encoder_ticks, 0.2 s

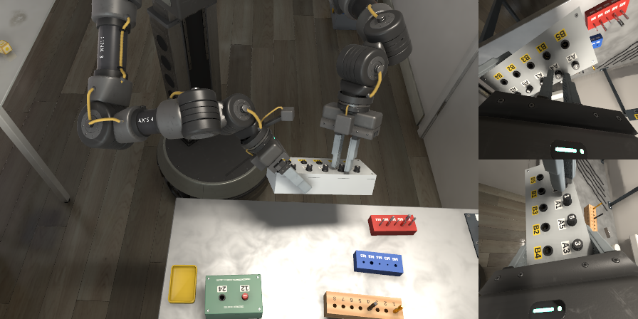R joints 40 41 -32 110 -62 -43 -138, 627 -243 158, 71 30 -63, 69 -47 55, 90. L joints 73 -19 -35 35 -61 -49 24, 682 -173 201, 35 -43 -83, 93 23 28, 19. Torso joints 758. Camera 868 -644 898, -41 38 -83, 68 74 0
2502,2510,1689,3298,1347,1560,481,90,2878,1830,1648,2448,1350,1489,2321,19,758

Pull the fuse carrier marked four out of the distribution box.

2499,2512,1692,3302,1353,1561,479,80,2914,1842,1543,2438,1330,1584,2054,19,758
